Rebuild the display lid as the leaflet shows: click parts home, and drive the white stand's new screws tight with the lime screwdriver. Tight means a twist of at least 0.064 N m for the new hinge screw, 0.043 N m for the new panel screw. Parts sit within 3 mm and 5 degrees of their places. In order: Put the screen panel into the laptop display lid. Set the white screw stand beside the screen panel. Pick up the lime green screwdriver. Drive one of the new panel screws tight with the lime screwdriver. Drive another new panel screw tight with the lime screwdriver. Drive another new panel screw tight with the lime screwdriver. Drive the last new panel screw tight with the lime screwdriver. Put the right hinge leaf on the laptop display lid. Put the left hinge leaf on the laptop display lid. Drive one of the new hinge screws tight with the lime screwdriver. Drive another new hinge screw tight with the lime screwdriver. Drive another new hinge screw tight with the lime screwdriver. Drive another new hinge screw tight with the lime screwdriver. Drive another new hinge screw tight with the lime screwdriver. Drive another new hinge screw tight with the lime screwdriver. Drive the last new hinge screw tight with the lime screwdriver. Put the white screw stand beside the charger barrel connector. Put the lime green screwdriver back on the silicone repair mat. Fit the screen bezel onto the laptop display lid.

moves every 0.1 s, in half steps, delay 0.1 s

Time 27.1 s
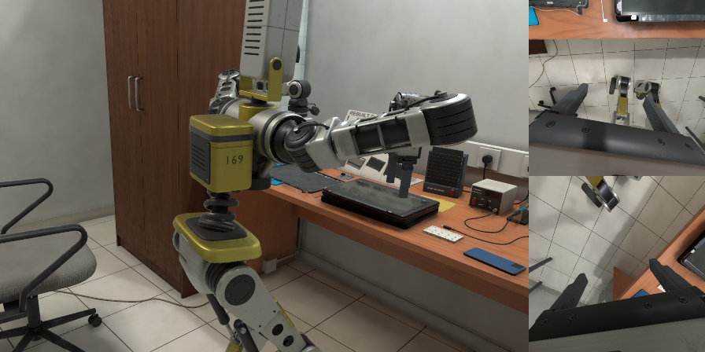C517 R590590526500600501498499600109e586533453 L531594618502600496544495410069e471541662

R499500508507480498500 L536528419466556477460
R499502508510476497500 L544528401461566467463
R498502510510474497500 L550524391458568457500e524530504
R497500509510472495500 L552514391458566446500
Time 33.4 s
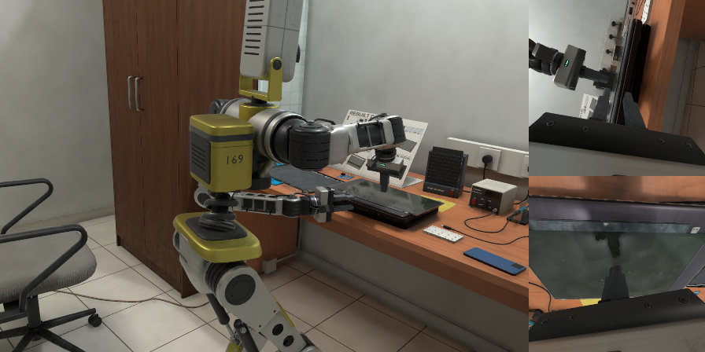C517 R610624623514596524415499553000e584556542 L580629607595499530500600501024e458627609

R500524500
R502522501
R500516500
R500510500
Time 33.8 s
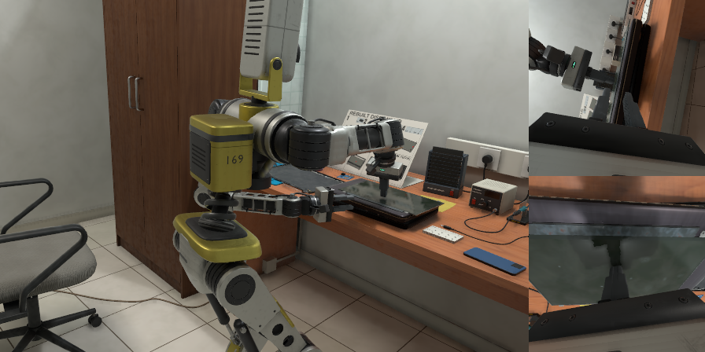C517 R610628623514596524415499553000e583559542 L580629607595499530500600501024e458627609

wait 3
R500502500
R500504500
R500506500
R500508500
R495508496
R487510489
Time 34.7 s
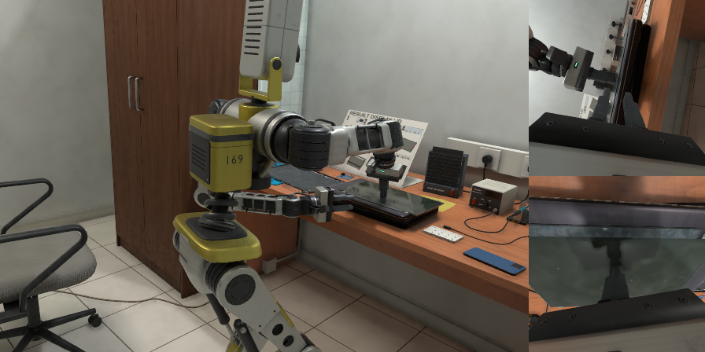C517 R610629623515596524415500553000e584559542 L580629607595499530500600501024e458627609

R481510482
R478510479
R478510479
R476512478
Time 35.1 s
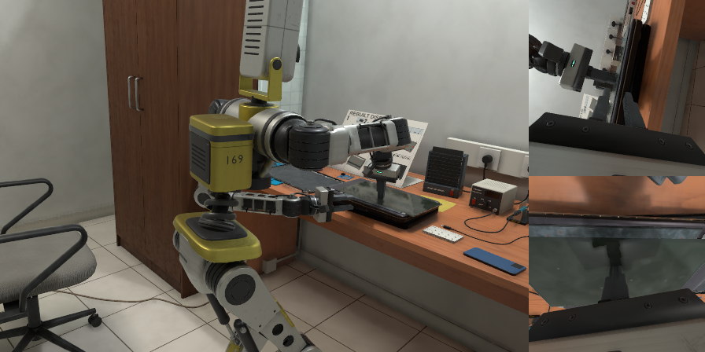C517 R606629620515596524415500553000e587556538 L580629607595499530500600501024e458627609

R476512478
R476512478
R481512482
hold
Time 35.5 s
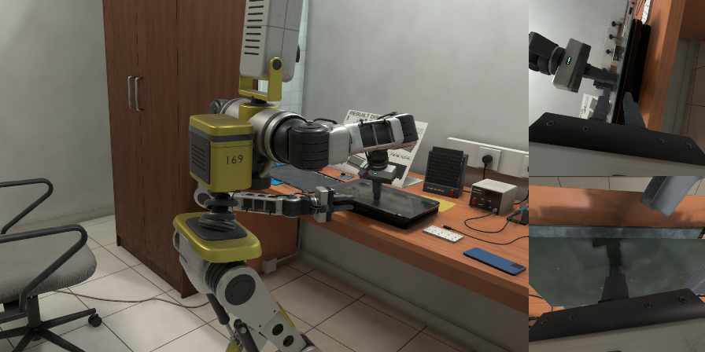C517 R602629616515596525415500553000e590553534 L580629607595499530500600501024e458627609

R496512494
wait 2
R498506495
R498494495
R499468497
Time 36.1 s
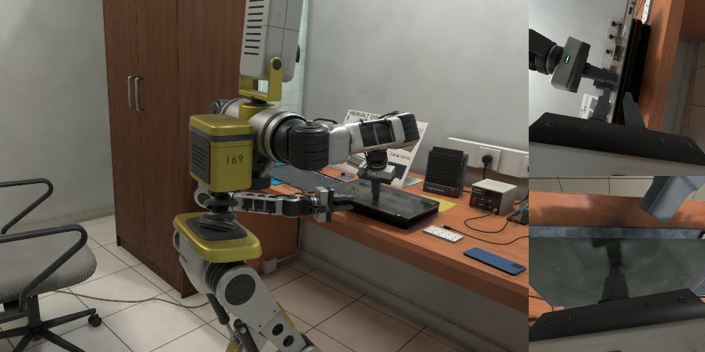C517 R602628615514596524415499553000e590553534 L580629607595499530500600501024e458627609

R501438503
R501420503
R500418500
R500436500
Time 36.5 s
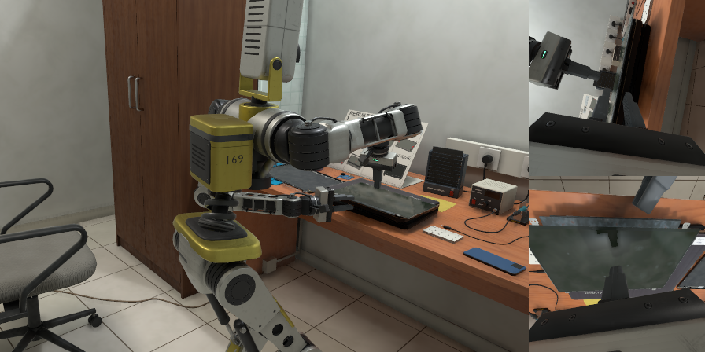C517 R602613616514596524415499553000e590545532 L580629607595499530500600501024e458627609

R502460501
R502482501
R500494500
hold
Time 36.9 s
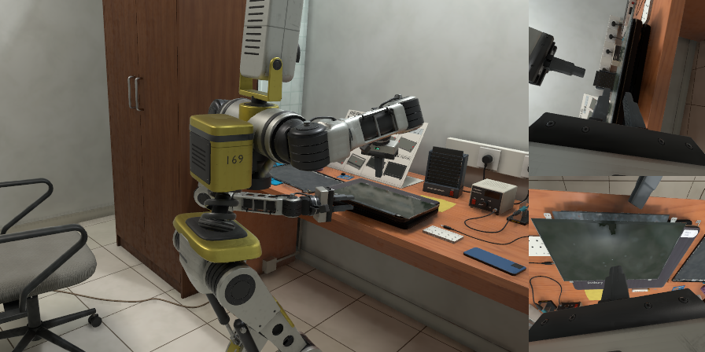C517 R602607616514596524415499553000e590542532 L580629607595499530500600501024e458627609

hold
R498498489500498500540 L503500499
R495494473503496499540 L503500497
R492488446505494498540 L504500495
R486484421505492498540 L505502491500498500500
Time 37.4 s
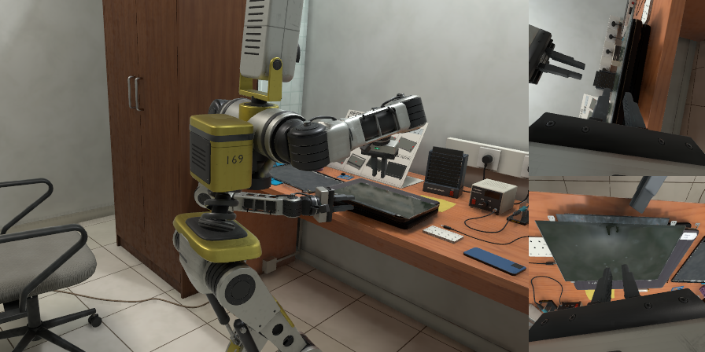C517 R601607612515596525414499552042e593540524 L581629607595499530500600501024e458627608

R481478400507488498540 L506502489
R478474386509486499538e524466375 L507500488
R477472381510486497500 L509500488
R478474379508486496500 L509502488
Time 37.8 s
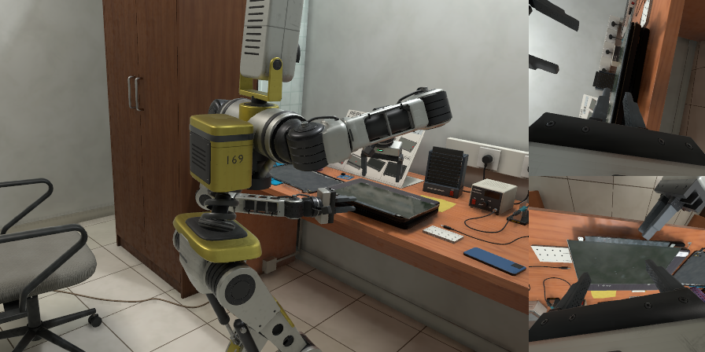C517 R597601589514593533410498544110e599533498 L582629605595499531500600501024e460628606

R478474379508484496500 L508502490
R478474379510484497500 L509502488
R477474381510486497500 L509500488
R478474384508486496500 L507500488
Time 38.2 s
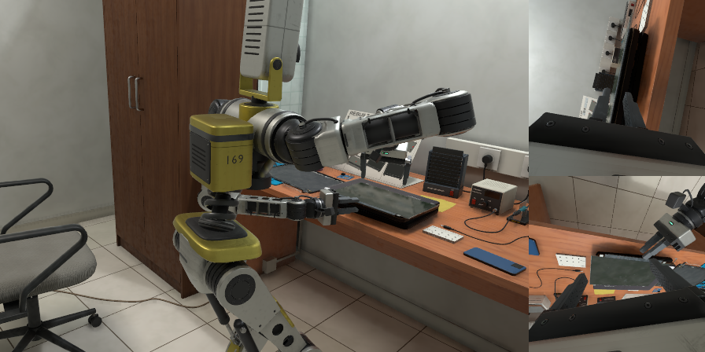C517 R592596563513590541406498534110e595535466 L584630602595499531500600501024e462629604

R481476393506488496500 L506502489
R482480408506490496500 L507502492
R487486436503492497500 L506500494
R493492461503494499500
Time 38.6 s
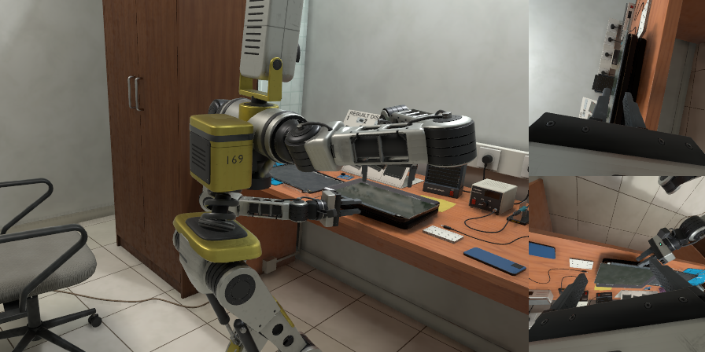C517 R588591542512587547403500526110e582545443 L585630600595499531500600501024e464629602

R498496482
hold
hold
hold
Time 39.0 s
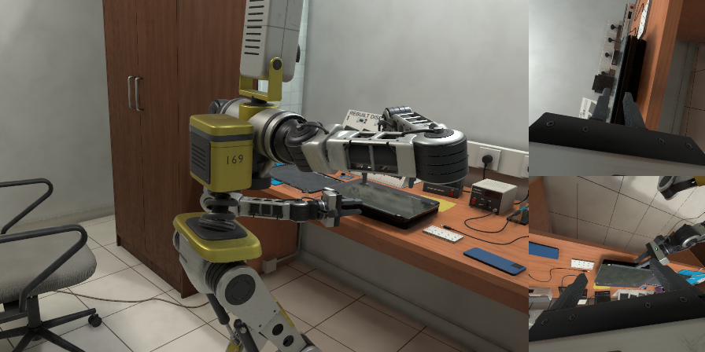C517 R587590539512587548403500524110e580546440 L586630600595499531500600501024e464629602

hold
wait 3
L502498501
L503496503498500499500
L507496505
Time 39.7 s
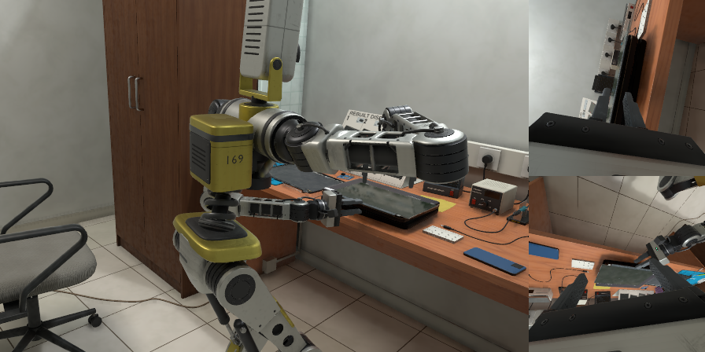C517 R587590539512587548403500524110e580546440 L586629600595499531500600501024e464629603

L506498506
L506500506
L506500506
L508500507
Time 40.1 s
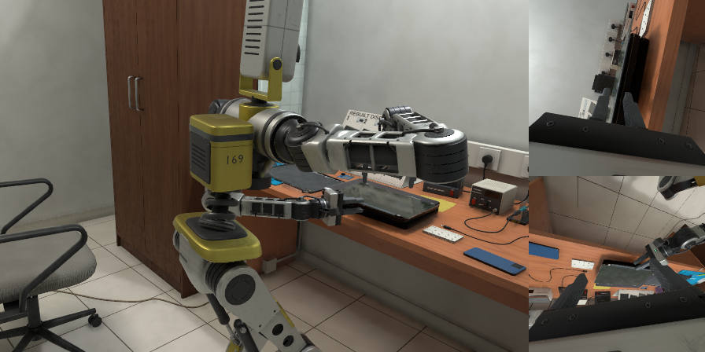C517 R587590539512587548403500524110e580546440 L587629601595499531501600501024e465629603

L508500507
L508500507
L506500506
L506500506
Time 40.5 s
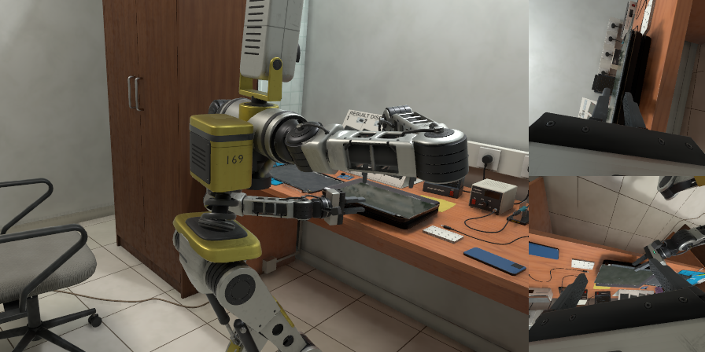C517 R587590539512587548403500524110e580546440 L589629603595499531501600501024e467629604

hold
L502500501
hold
hold
L500500500500500500476
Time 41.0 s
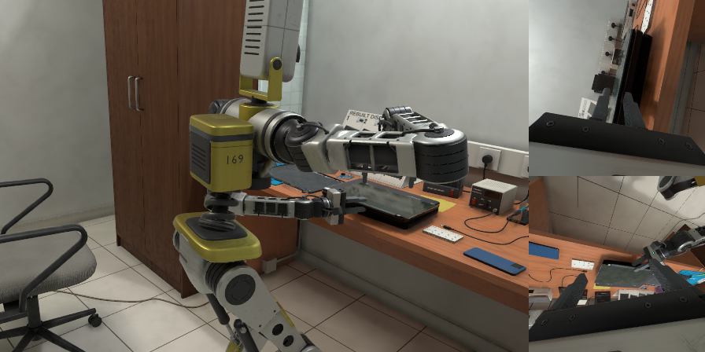C517 R587590539512587548403500524110e580546440 L590629603595499531500600501024e467629604

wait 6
L500498500
hold
hold
R500500500502512507500 L500490500
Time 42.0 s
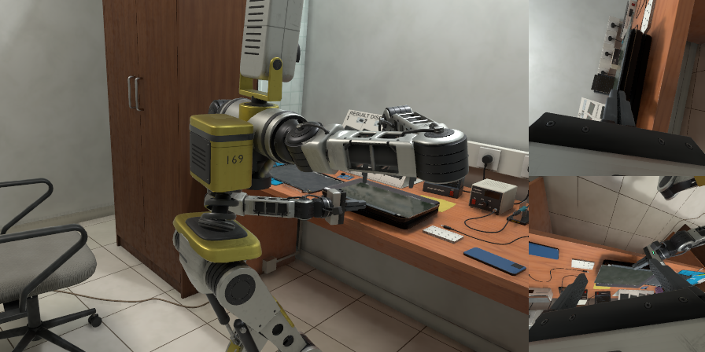C517 R587590539512587548403500524110e580546440 L590629603595500531500600500002e467629604

R500500500505530517500 L500482500
R498500499507552532500e497496501 L496470505
R496500501510570544500 L491464514
R496498501510580548500 L480470533
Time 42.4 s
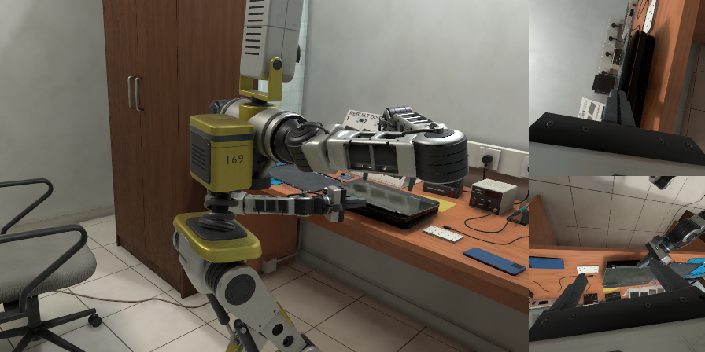C517 R587590539510587548415482550110e580546440 L589625604595500531500600500002e467629606

R496500501511584551500 L468482548501500498500
R496500501511586553500 L461490556500500500500
R495500502510586555500e498496499 L457492559
R497500503508584554500 L457494561502500501500
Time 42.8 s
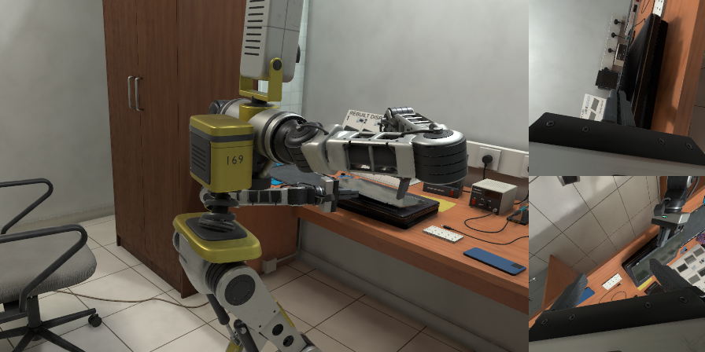C517 R586590539508587550472454584110e580546440 L582622614595501530499600499003e458625615

R497500501508584554500 L457494561
R496500501506584553500 L458494563500500500500
R496498501506584553500 L458494562500500500500
R496500501505584555500 L456496563
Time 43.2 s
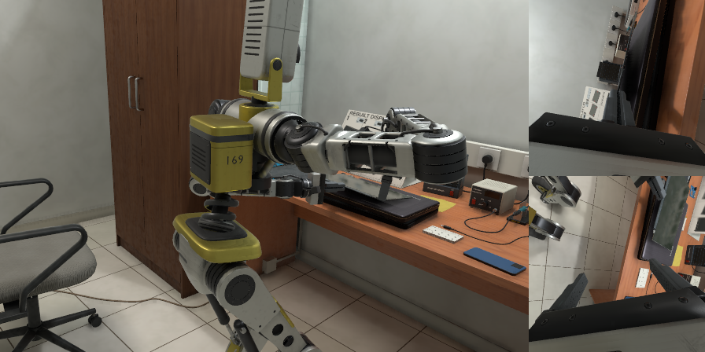C517 R586590539504586550545453576110e580547440 L572621628596503529498600499003e447617624

R496500501505586555500e496494499 L456494563502500501500
R496498501504584555500 L457494561
R495498502504584555500 L457494561500498500500e458464515
R497500501503584556500 L456496563500498500500e461468507
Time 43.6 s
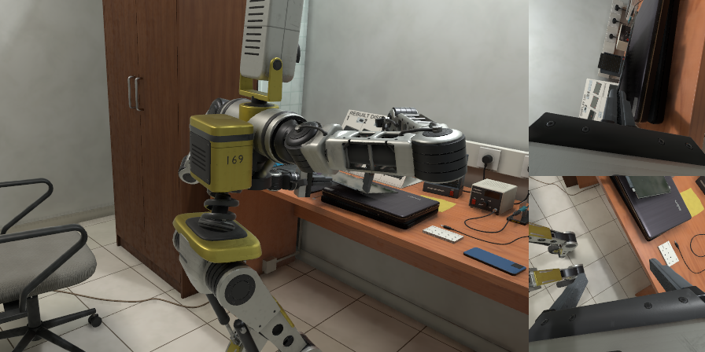C517 R585590540501586552594481529110e579546439 L563620641596504528496600498003e437609628

R496500501501584556500 L458494563500500500500e464476493
R496500501499584555500 L458494562e466490477
R495500502498582557500 L458494562502498501500e472504464
R497500501500582558500 L458496563501498503500
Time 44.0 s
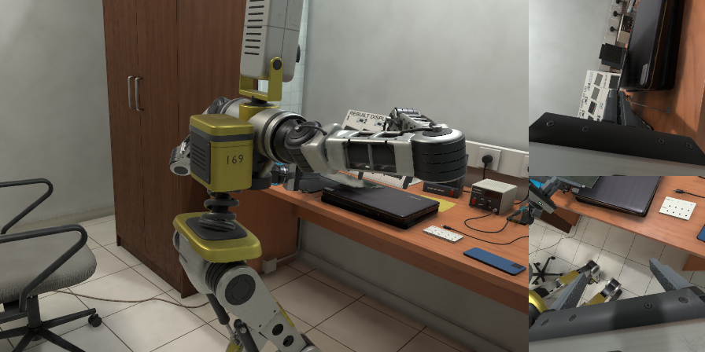C517 R584590540498585552592522467110e579546439 L553619654596505528495600497003e430605626

R496500501498584557500 L456494563e487520455
R496500501497584556500 L454494562500498500500e493522459
R496498501497582556500 L457494561e500518470
R497498501496582558500 L458496562500500500500e503514480
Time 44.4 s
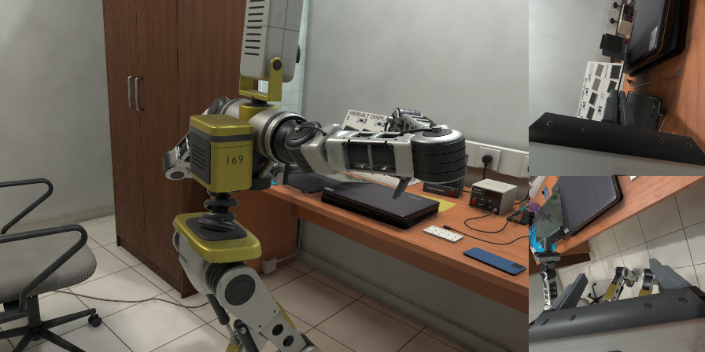C517 R583590540495584554540551424110e579546439 L544618668596507528493600497003e427608619

R497500501496582558500 L458494562e506510489
R496500501494582557500 L458494563e505504498
R496500501494582557500 L457494561500498500500e505502504
R496500501491582559500 L457494561501500503500e505500510
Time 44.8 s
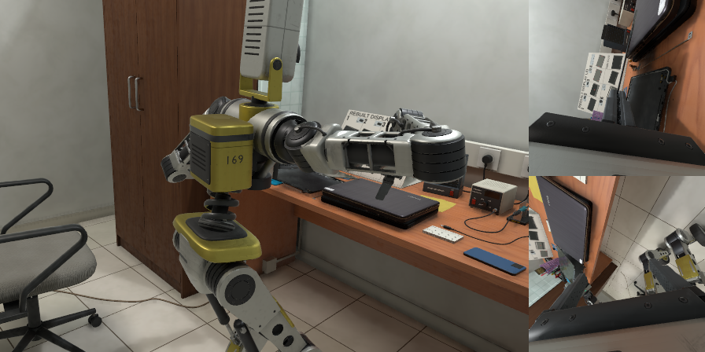C517 R582589540492583555466549420110e578546438 L534618681596508527493600496003e428608618

R496500501491582559500 L458494562e508500513
R495498502491580559500 L462500557500500500500e512502513
R496498501491574554500 L468508546e513504511
R498500499493556542500 L479512529e511506504
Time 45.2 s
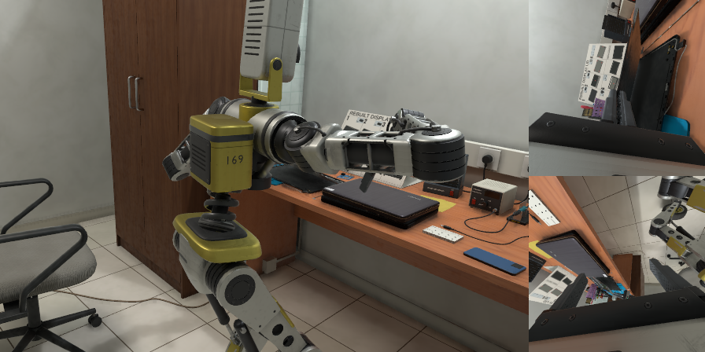C517 R581589541489582555412517456110e578545439 L526618694596510527491599495004e430608622

R498500499496536528500 L491514514e509508499
R500500500497518514500 L496510505e507508498
R500500500499506504500 Le503504497
hold
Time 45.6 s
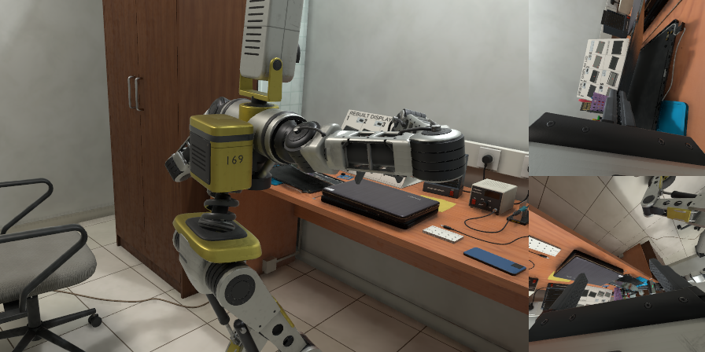C517 R581589541487582556402500478110e578545439 L524620696596510527491599495003e431609622

hold
hold
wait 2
L503500503500500500521
L507502505
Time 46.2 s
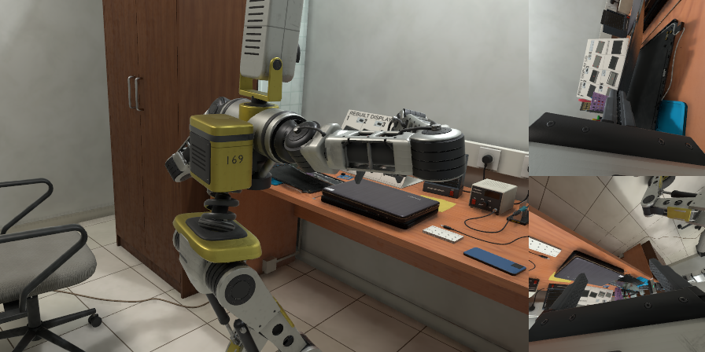C517 R581589541487582556402500478110e578545438 L524620696596510527491599495004e431609622

L507504505
L506504506
L506502506
L508502507
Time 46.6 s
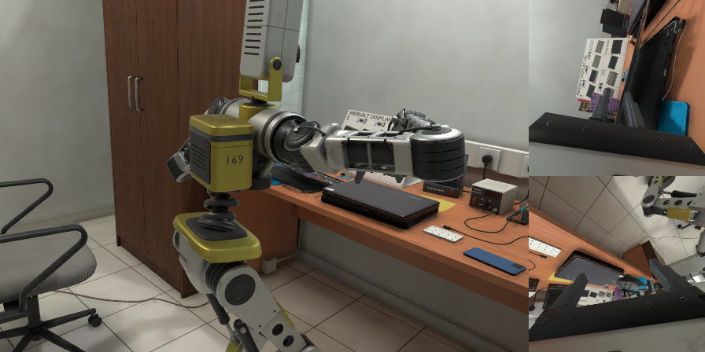C517 R581589541488582556402500478110e578545438 L525621698596510527491599495024e433609623

L507502505
L507502505
L506502506
L505502508
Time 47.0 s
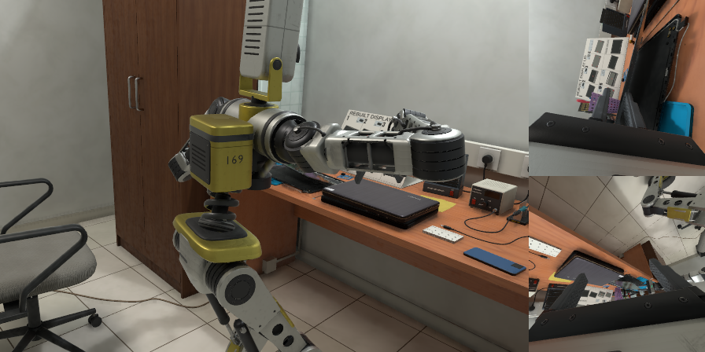C517 R581589541488582556402500478110e578545438 L526622698596510527491599495024e434610624

L504502508
hold
hold
L502502507499498504500
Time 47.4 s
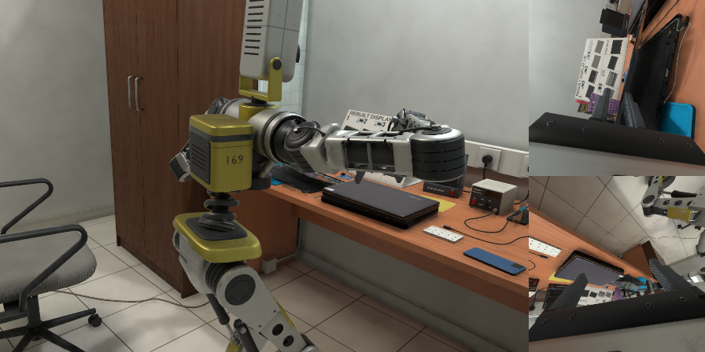C517 R581589541488582556402500478110e578545438 L527622699596510526491599495024e434610624

L504502508497498508500
L505502508497498509500
L507504511496498511500
L509504512496498511500
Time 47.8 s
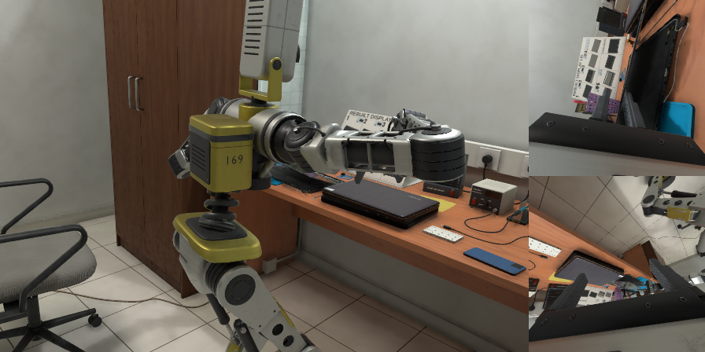C517 R581589540488582556402500478110e578545438 L527622699595517526484598492024e432605628

L508504513496498511500
L507504515496498511500
L507504515496496511500
L507504515497496509500
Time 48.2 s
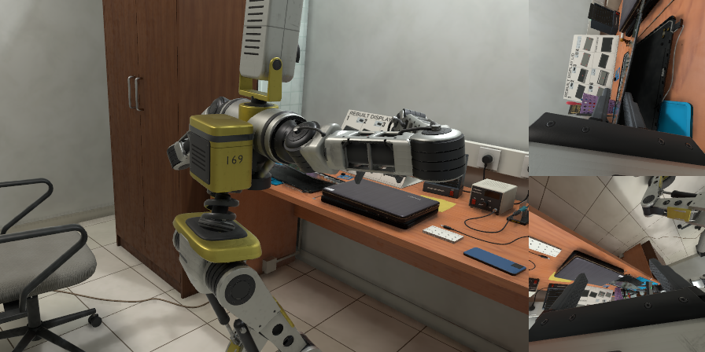C517 R581589540488582556402500478110e578545438 L528622699594525524477597488024e430599633

L507504515497498508500
L505504515497498508500
hold
L502500505501498503500
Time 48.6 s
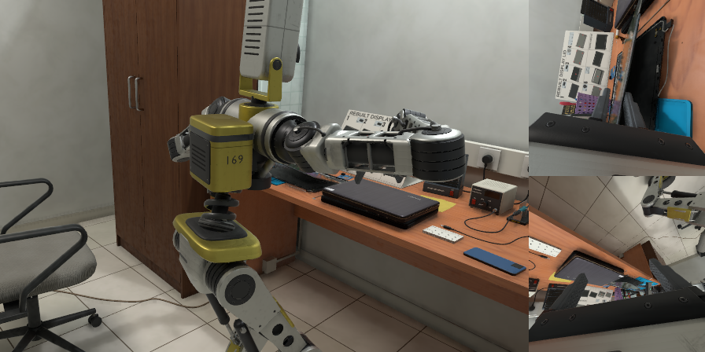C517 R581589541488582556402500478110e578545438 L529623701592531524472595485024e430595636

hold
hold
hold
L496508499500500500475
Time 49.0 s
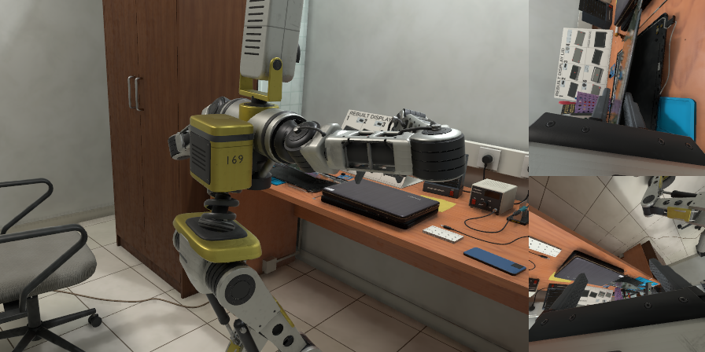C517 R581589541488582556402500478110e578545438 L530623702592532525471595486024e430594637

L494512498
L494510498
L498502499
hold
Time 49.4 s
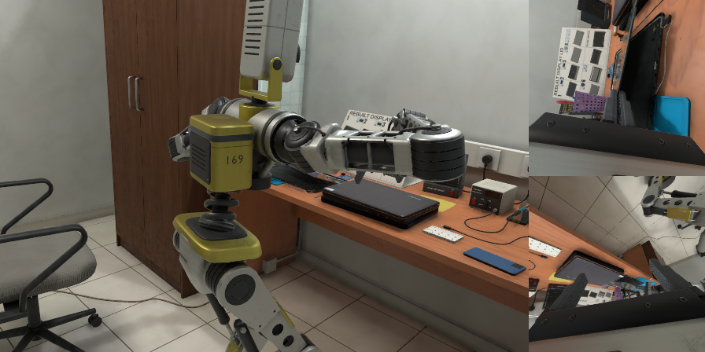C517 R581589541488582556402500478110e578545438 L529625701592532525471595485003e430596636

hold
L499500502500496500500
L499500504501492498500
L498500506503488499500
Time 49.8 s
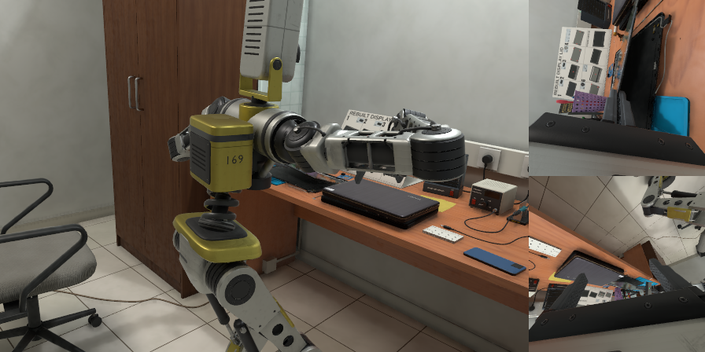C517 R581589541488582556402500478110e578545438 L529625702591531526472595484003e429595635

L499498508503486499500
L500500511501484496500
L502500513501486496500
L502500511501490496500
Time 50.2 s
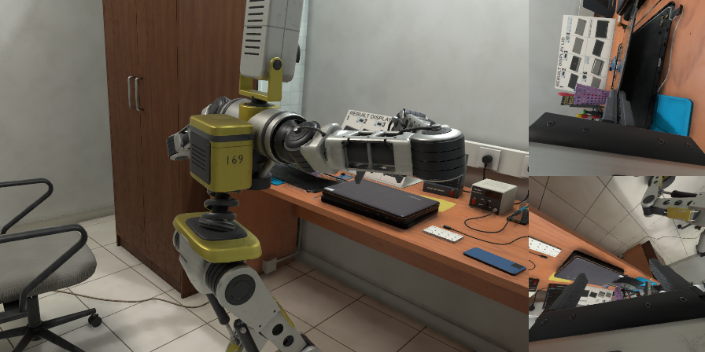C517 R581589541488582556402500478110e578545438 L528625704588530537475595482003e428594635

L502498507501494498500
L501498503501496498500
R500500500
hold
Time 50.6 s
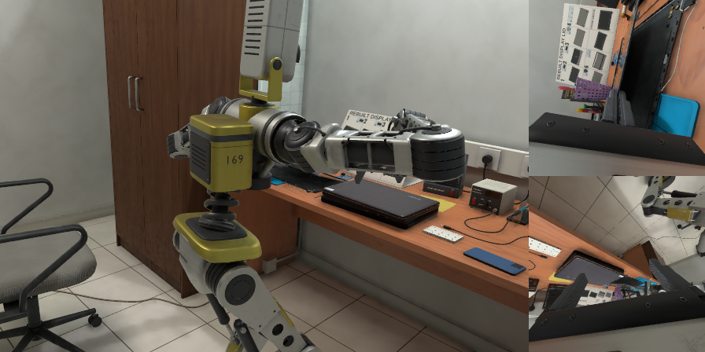C517 R581589541488582556402500478110e578545439 L529625705587530540476595481003e428593636

hold
hold
L502500501
L502502501503500497500
L502504501504500495500
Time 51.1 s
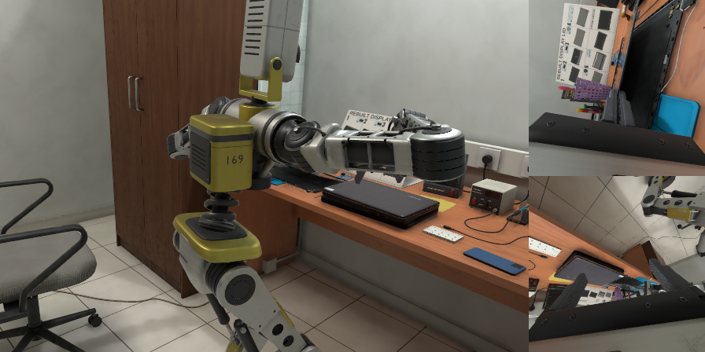C517 R581589541488582556402500478110e578545439 L529626705587529540477596482003e429594636

L502504501
hold
hold
hold
L500498500497500501537e501496504
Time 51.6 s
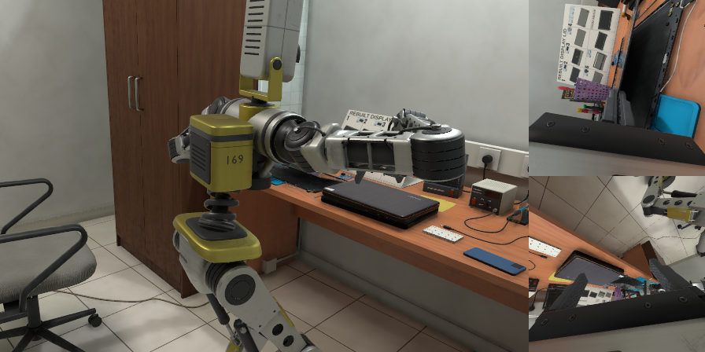C517 R581589541488582556402500478110e578545439 L529627705587528541478596482003e430597635

L501500503493500508500
L501506503483500517500
L501508503477500523500
L502514501473500526500
